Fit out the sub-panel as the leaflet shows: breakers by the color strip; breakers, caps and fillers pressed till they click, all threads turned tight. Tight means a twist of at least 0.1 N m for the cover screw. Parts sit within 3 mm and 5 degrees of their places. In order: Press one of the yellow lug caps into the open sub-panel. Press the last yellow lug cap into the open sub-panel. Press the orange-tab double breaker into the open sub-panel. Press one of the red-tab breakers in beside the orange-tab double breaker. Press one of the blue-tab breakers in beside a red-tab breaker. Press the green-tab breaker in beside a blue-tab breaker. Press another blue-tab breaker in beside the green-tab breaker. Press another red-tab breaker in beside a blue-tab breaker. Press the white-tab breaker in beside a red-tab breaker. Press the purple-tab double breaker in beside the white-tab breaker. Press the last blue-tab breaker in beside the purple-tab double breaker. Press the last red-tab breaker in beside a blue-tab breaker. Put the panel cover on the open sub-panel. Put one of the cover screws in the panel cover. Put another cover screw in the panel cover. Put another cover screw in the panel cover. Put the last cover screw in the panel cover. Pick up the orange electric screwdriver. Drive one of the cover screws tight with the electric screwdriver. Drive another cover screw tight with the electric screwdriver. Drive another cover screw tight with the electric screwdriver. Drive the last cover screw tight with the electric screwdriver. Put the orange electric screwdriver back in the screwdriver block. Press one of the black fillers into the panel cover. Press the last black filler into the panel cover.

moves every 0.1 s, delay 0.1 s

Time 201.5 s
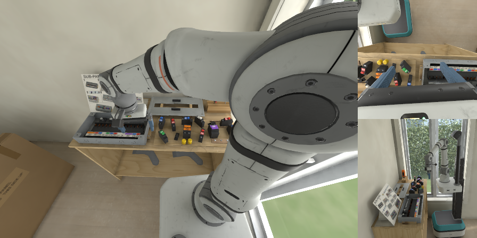C549 R455606328499600500400499492110e526515275 E495549

hold
E507501
E526505
E554511
E585518
E614524
E638529
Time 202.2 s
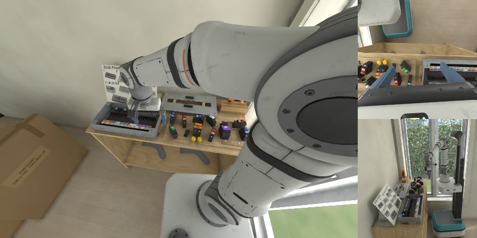C551 R473605335499600500400499509110e533515270 E505551

E656533
E666535
E667535
E660533
E645530
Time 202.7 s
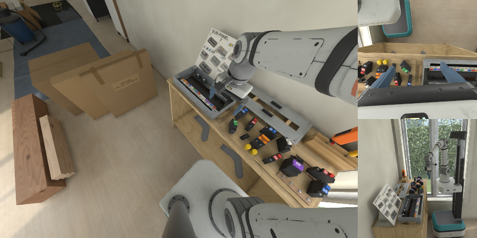C560 R554602325500600501438499578110e550512237 E551561

E623526
E594520
E561513
hold
hold
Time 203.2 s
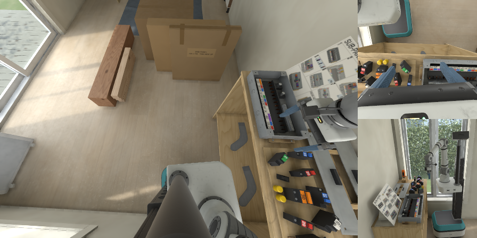C568 R596600278500600501495499600110e541510209 E587568

hold
hold
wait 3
B500500494
B500500479
B500500458
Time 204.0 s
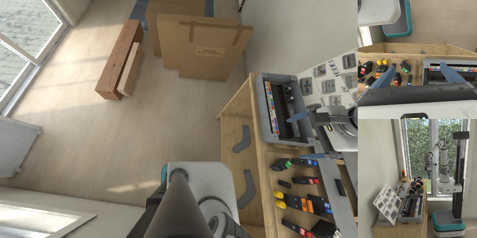C568 R598600274500600501500499600110e539510207 E590569

R501500499 B500500439
B499500430
B499500428
B499500439
B499500457
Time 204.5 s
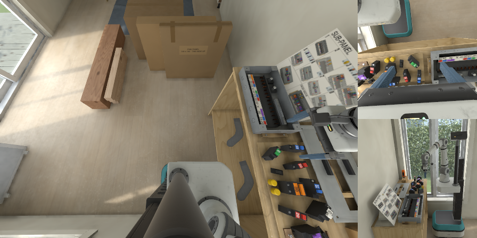C568 R598600273500600501500499600110e539510208 E590569

B497500474
B493499484
B487499489
B481499491
B475499491
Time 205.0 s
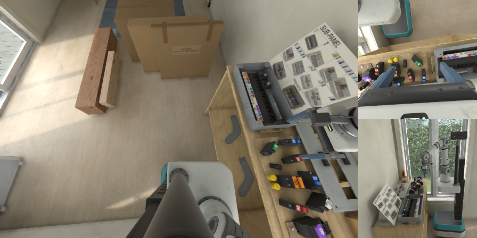C568 R598600273500600501500499600110e540510207 E590569

B470499491
B465500491
B460500490
B456500490
B452500489
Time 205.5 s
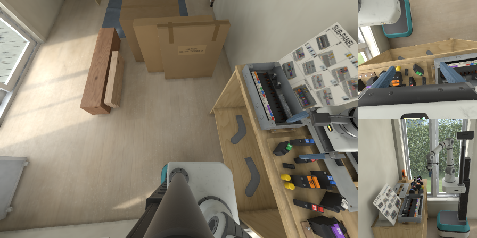C568 R598600273500600501500499600110e541510207 E590569

B449501489
B446501488
B444501489
B442501490
R499500500 B441502490
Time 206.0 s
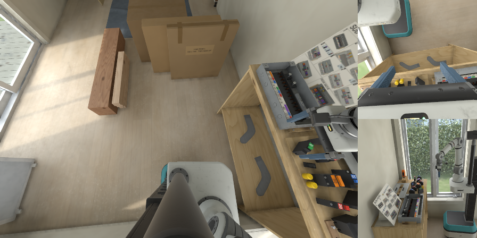C568 R598600273500600501500499600110e542510207 E590569

B442502490
B442502492
B443502493
B445502495
B448502496
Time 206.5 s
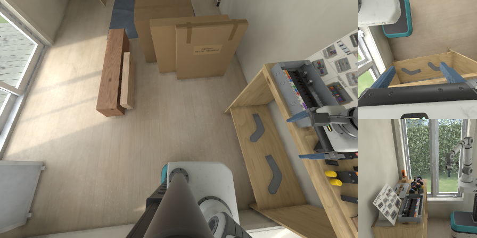C568 R598600273500600501500499600110e540510207 E590569

B450502497
B453502498
B458502500
B463502502
B467502503
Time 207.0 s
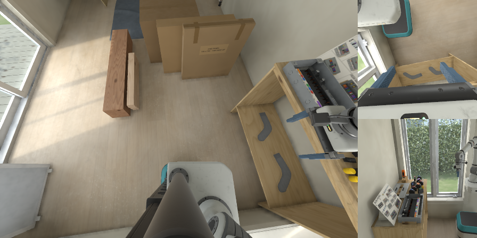C568 R598600273501600501500499600110e540510207 E590569

B472502504
B478502504
B483502504
B489502504
hold
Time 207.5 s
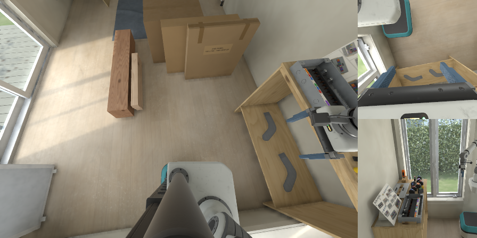C568 R598600273501600501500499600110e540510207 E590569

hold
hold
B500500500 E495499
E479495
E453490
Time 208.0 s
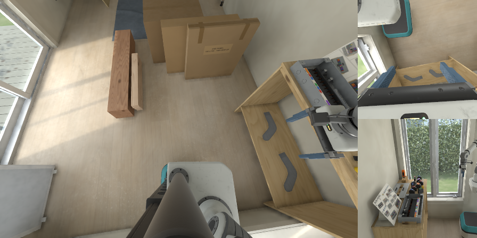C568 R598600274500600501499499600110e540510208 E589569

E421483
E391477
E366472
E347468
E336466
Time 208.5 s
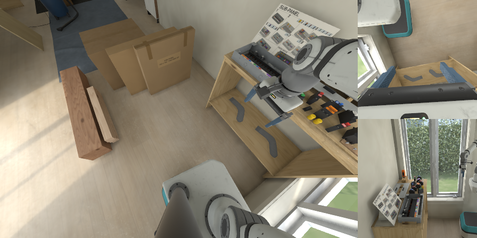C562 R569602315500600501452499588110e549511228 E561563

E333465
E338467
E351469
E372474
E400479
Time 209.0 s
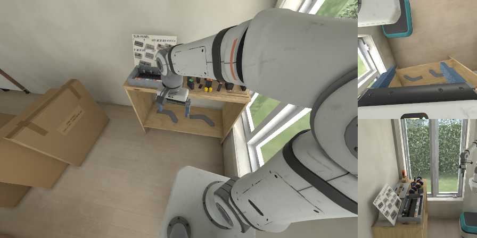C552 R486604338499600500402499522110e538514266 E512553

E432486
hold
hold
hold
hold
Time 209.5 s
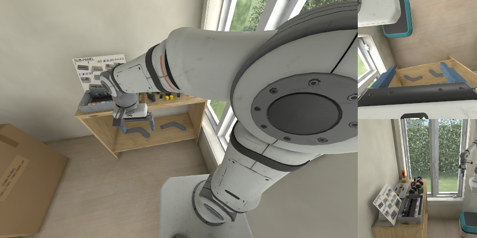C549 R455606328499600500400499492110e526515275 E495549

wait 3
B501500502
B504500508
B508500518
B513500530
R499500500 B518500542
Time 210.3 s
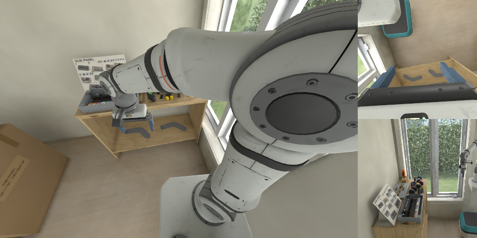C549 R455605328499600500400499492110e526515275 E495549

B523501554
B528501565
B532502576
R500501500 B535502586
R500500499 B537503597
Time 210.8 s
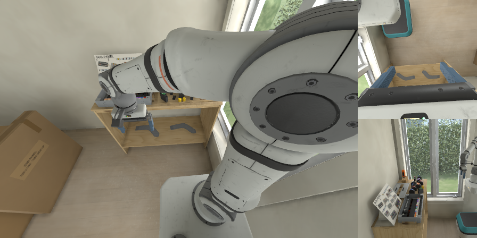C549 R455605328499600500400499492110e526515275 E495549

B540504604
B541505610
R499500500500499500500 B542506616
B542507618
B542510616
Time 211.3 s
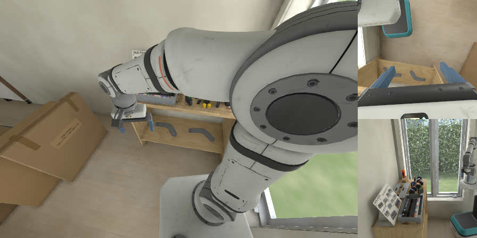C549 R455606328499600500400499491110e526515275 E495549

B543512610
B540509600
B536509593
B537514578
R496503504 B533514568
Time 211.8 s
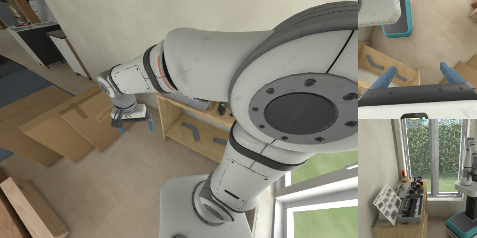C548 R454605328499600501400499491110e525515277 E495549

B527510556
R506496495 B524512544
R500500501500501500500 B521515531
B516514524
B512514516
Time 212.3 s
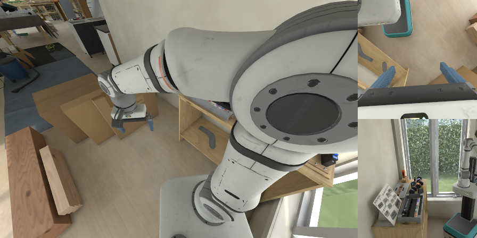C549 R455606328500600500400500491110e527515275 E495549

R504498498 B507515504
R499501502 B504515495
B505515486
B510515475
B515514459
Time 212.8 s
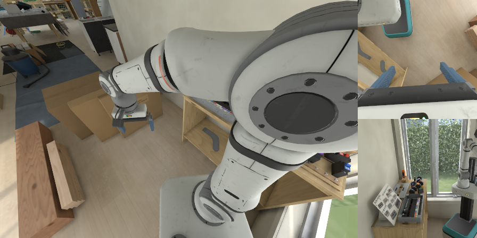C549 R455605328500600500400500492110e526515276 E495549

B520513439
R501500501 B525512418
R501500501 B529510401
R501500502 B533509387
R501500502500501500500 B536508376
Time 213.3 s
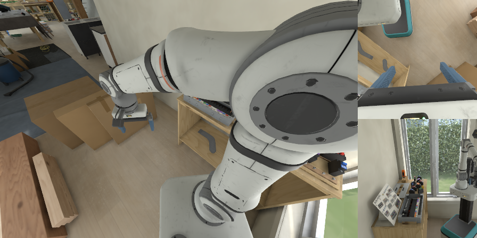C549 R455606328500600500400500492110e526515275 E495549

B539506367
B539505361
B540502354
B543498352
B543496353
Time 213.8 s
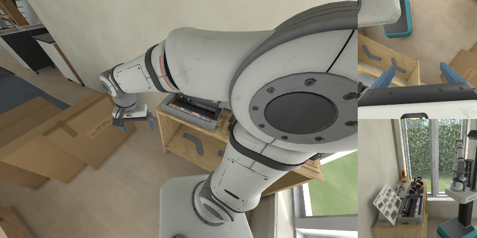C548 R456605329500600501400500492110e527515276 E495549

B539498358
B539494368
B540488393
B535493410
B529493420
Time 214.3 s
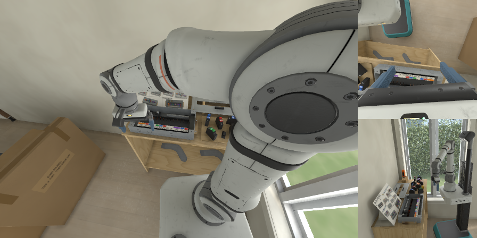C549 R455606328499600500400499492110e525515274 E495549

R496500494 B527487449
B520488467
R500500498500499500500 B512489477
B507487493
R501499500
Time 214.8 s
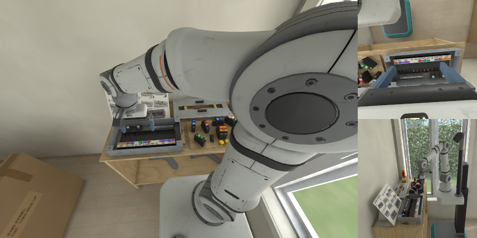C549 R456606328500600500400500492110e527515276 E495549

hold
hold
hold
R501500501
hold
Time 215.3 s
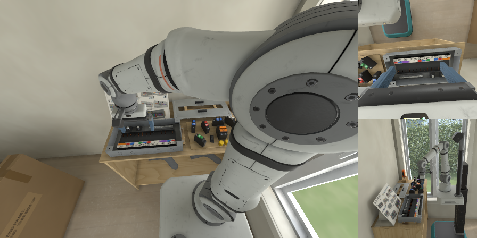C549 R455605328500600500400500492110e526515275 E495549

hold
hold
R507500501500502500460 B500500500
R514500502500504500460
R528499505500506500460
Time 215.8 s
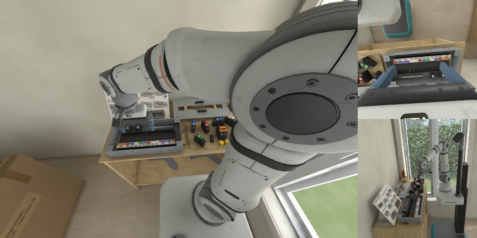C549 R456606328500600500400500493110e527515275 E495549

R540500507500509499460
R552500509500513500460
R560500511500515500460
R564500511500516500463
R564501511500516499500
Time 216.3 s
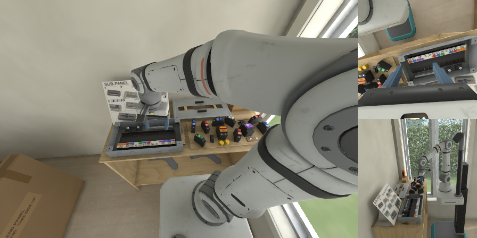C549 R479606332499600500401499511070e537515266 E495549

R564503511500516499500
R565505512500516499500
R564507512500516499500
R563510512500516498500
R563514512500515498500
